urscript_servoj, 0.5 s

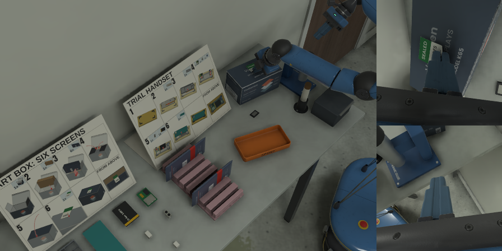R joints 17 11 100 39 -90 121, 579 -219 157, 45 52 -72, 76 -65 1, 0. L joints -10 40 54 13 -67 64, 746 54 127, 42 -28 -87, -72 48 -50, 0. Torso joints 725. Base. Camera 429 1315 1390, 27 -55 -79, -89 -45 0
servoj([0.2923, 0.1918, 1.7421, 0.6827, -1.5626, 2.1118]) # right
rq_move(255) # right
servoj([-0.1720, 0.7001, 0.9406, 0.2223, -1.1637, 1.1164]) # left
rq_move(254) # left
set_torso([0.725])
set_base([0.000, 0.000, 0.0000])

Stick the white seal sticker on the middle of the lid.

rq_move(249) # right
servoj([-0.1694, 0.6803, 0.9934, 0.2205, -1.1965, 1.1216]) # left
set_base([0.000, 0.000, 0.0002])
